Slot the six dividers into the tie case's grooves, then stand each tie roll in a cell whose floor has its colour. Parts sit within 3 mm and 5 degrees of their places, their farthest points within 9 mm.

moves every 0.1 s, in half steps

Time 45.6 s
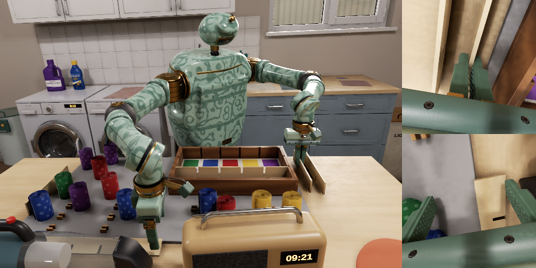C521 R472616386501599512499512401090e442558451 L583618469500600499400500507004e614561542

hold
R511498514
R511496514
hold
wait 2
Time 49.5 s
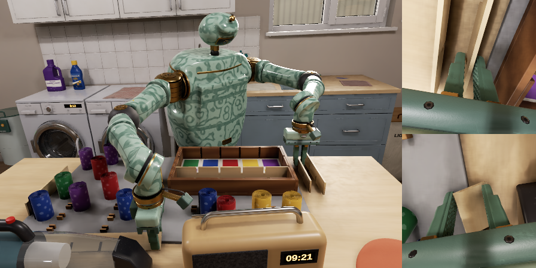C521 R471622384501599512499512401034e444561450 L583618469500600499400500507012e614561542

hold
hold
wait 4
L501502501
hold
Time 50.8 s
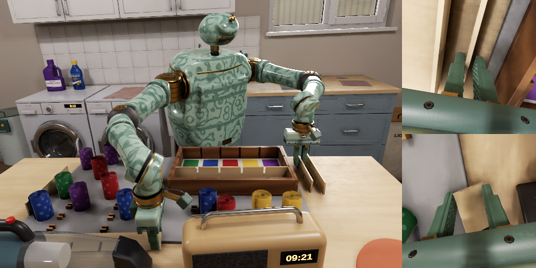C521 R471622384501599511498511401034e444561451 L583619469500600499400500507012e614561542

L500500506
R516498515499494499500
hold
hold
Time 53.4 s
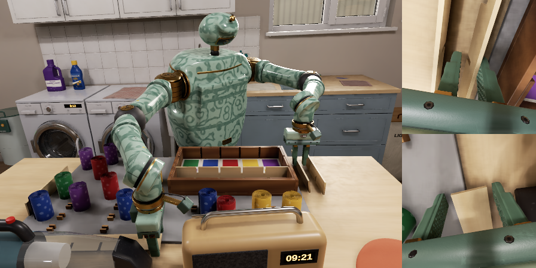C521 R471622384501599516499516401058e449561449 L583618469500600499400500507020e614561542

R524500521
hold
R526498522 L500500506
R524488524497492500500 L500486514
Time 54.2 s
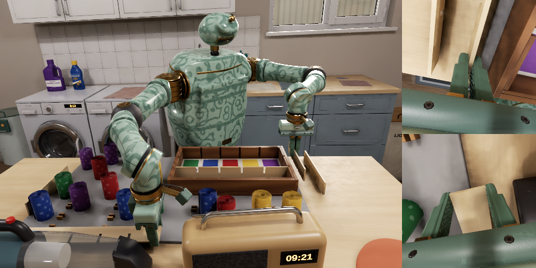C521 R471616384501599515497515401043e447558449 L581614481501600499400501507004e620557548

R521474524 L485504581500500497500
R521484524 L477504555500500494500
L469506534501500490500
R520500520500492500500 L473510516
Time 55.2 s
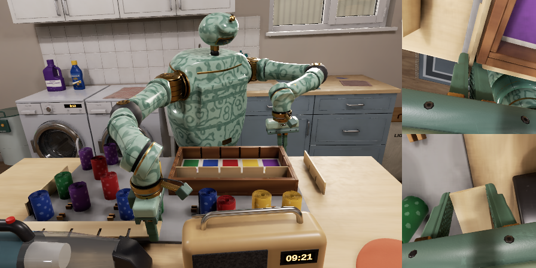C521 R471614384501599516496516401043e447557449 L574616491507600499401507507004e622555550

R519500521
hold
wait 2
R519470524499492501500 L501504504500500500522
R516436530
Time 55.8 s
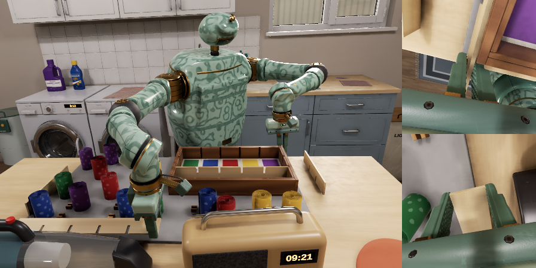C521 R471609385501599515495515401043e446556450 L574616491507600499401507507023e622554550

R517410534499494501500
R520400537 L501498504
R527408544494488500500 L501474504
R542426555489480500500 L501446504499500501500
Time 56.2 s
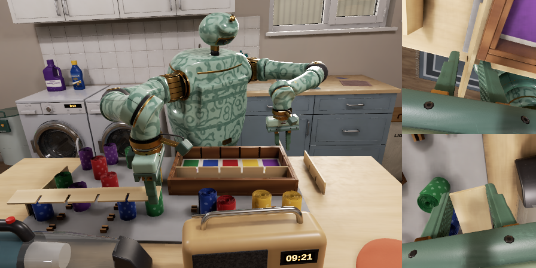C521 R473589390501599511498511401043e441547452 L574612491507600499401507507026e622553550

R557458562483474500500 L503424500499500504500
R566486564480470500500 L506416494500498511500
R567502563480468497500 L511430483503496523500
R570504563479468496500 L514446472503496531500
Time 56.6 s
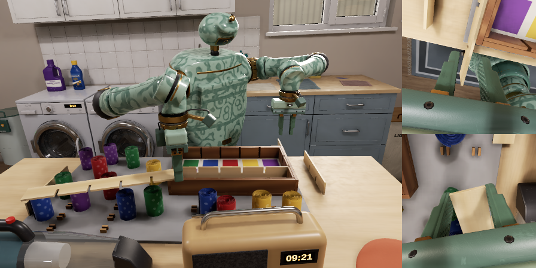C521 R487586403501600495521495402043e434548455 L576595487495600500400495505026e623544552

R571502564480470495500 L515456467503496537500e474518466
R571500564479470493500 L515458467502496538500
R571502564480468492500 L514458466502494538500
R573500566480468492500 L514456466500494537500
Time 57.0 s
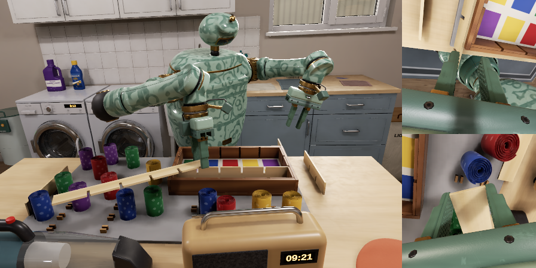C521 R502586416508598480541479411043e432550456 L579585479467594502406467501026e623547552

R576500566480468489500 L512456467500496537500
R576500566481468487500 L514458472500496534500
R576500566481468487500 L510468479499496527500
R576500566483468486500 L506478489499496518500
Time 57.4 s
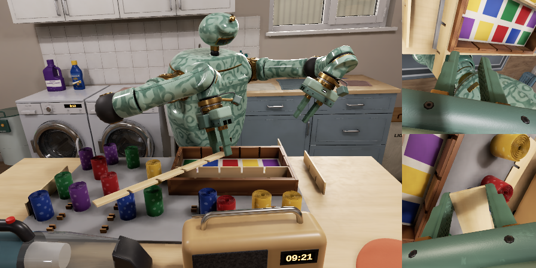C521 R517586429523592469558462428043e435551454 L581577472446584501416446499026e620547548

R577500570483468486500 L503490497500498511500
R577500570484468485500
R577498570486468483500
R577500570487468482500
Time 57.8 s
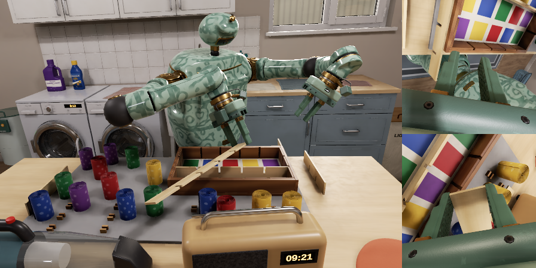C521 R533585444541585467567447448043e442553451 L581576471443582501418443498026e620547547

R577500570487468482500
R577498573487468482500
R577498573488468480500
R576500574491468480500
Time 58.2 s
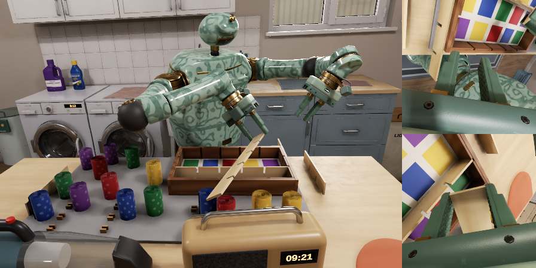C521 R549585458560574471568433469043e453556448 L581576471443582501418443498026e620547547

R576498574493468479500
R577498575493468479500
R576500577494470477500
R574500576495470476500
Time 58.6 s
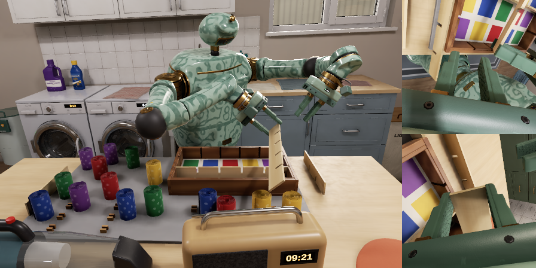C521 R565584474577562484560421488043e465562446 L581576471444583501417444498026e620547547

R573500574497468477500
R569500570497470480500
R554500559497476483500
R539502543500484489500
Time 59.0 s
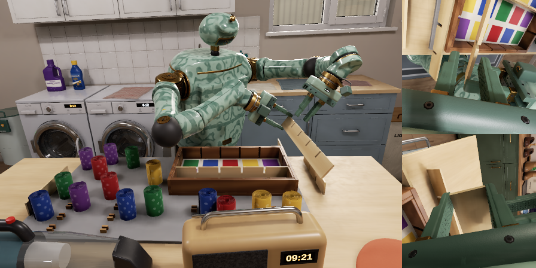C521 R577583486587550499550413501043e476570448 L581576471443582501418443498026e620547547

R520502525500492494500
hold
R503502506
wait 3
R503504506499500499500
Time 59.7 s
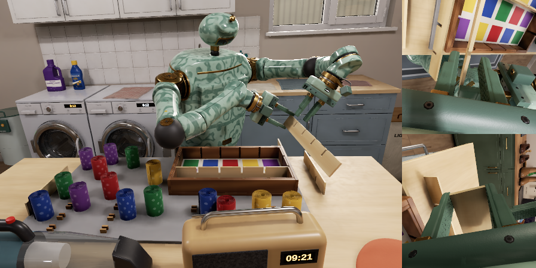C521 R579583488587549501549413501043e478572448 L581576471443582501418443498026e620547547

hold
R503504506
hold
hold
L496508493e443508447
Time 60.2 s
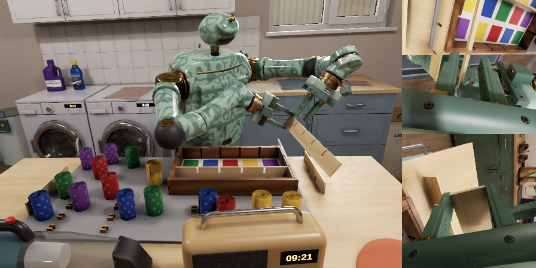C521 R579583488588548501548412501043e477572448 L581576471443582501418443498026e620547547

L493514479500498500500e426516433
L486524480500498500500e429518439
L482528490497498500500e440520447
L482530499
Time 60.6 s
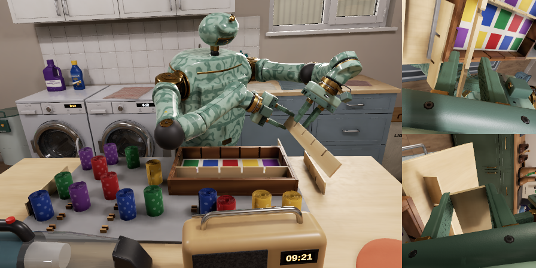C521 R579584488588548501548412501043e477572448 L579580466444583500417444498026e615553542

L482528504
L487516507
L496506507
hold
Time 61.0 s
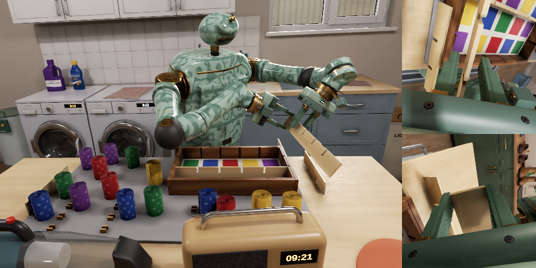C521 R579583488588548501548412501043e477572448 L576583466444583499418444498026e614556542

hold
L499500507500500500474
hold
hold
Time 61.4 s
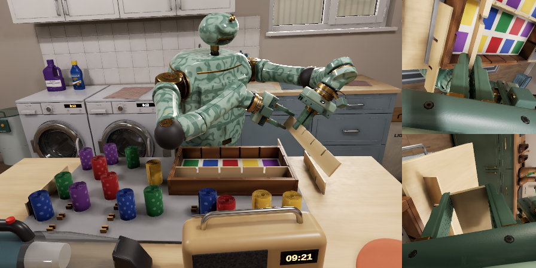C521 R579583488588548501548412501043e477572448 L576583466444583500417444498004e614556542

L499502507499500501500
hold
hold
hold
R501502507500500500515
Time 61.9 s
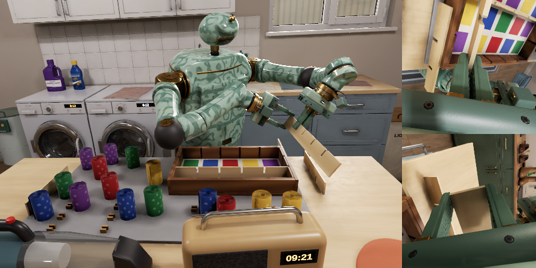C521 R579584488588548501548412501043e477572448 L576583465443582500418443498004e614556542

hold
hold
L500500508
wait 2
R489496503
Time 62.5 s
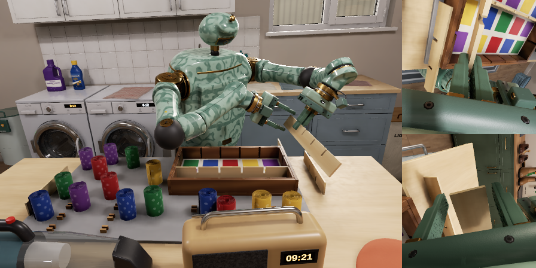C521 R579583488588548501548412501058e477572448 L576583466443582500418443498004e614556542

R466486498500504503500
R450486479500512508500
R450496454500522517500
R455506437500528520500
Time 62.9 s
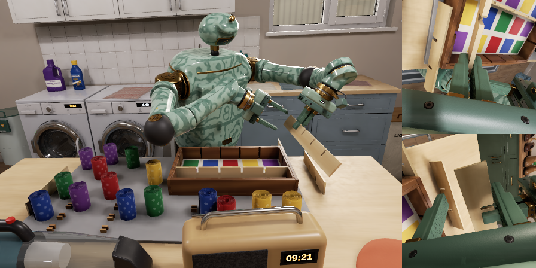C521 R569581481585553493553415496058e469567447 L576583466443582500418443498004e614556542

R455508431502532521500
R454508430504532521500
R454508433506532520500
R454508433506532520500
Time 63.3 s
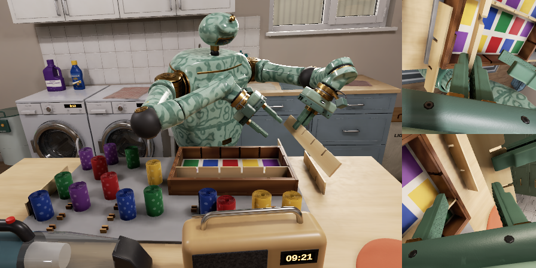C521 R559583465572565477562424480058e461561447 L576583466443582500418443498004e614556542

R453508431507532521500
R453508434509532520500
R454508435510532518500
R453508434510532518500
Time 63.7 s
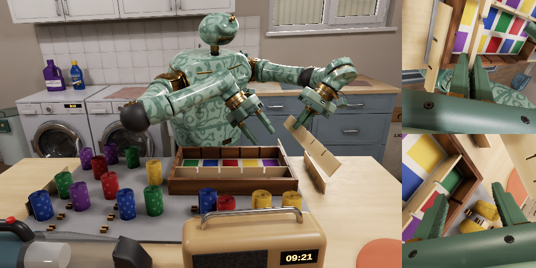C521 R548584449555576466565435460058e454557448 L576583466443582500418443498004e614556542

R454506435510532518500
R453506437512532517500 L496502507499506499500
R454506438513532515500 L490502510499514496500
R453506437514532514500 L480504514500524492500
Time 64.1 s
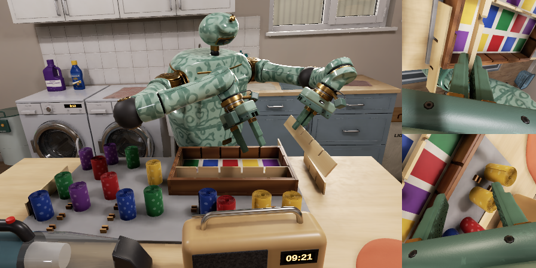C521 R538585434537585463560448440058e449554449 L576583466445583502417445502004e613556541

R453504437516532513500 L473504516498534487500
R453504440516532513500 L470504516496538487500
R454504441516532513500 L468502516494538486500
R455504443516530510500 L468504519494540486500
